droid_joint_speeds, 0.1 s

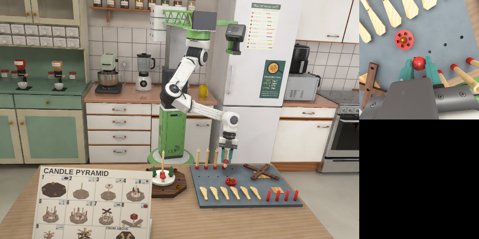R joints 47 68 -125 117 38 -78 113, 765 43 115, 23 -12 -96, -46 -89 0, 28. Torso joints 598. Base. Camera 1909 -623 834, -88 30 -36, 30 95 6

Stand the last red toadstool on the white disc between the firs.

[0.52, 0.33, -0.03, 0.26, 0.15, 0.20, -0.25, 0.98, -0.009, 0.000, 0.000, 0.00]
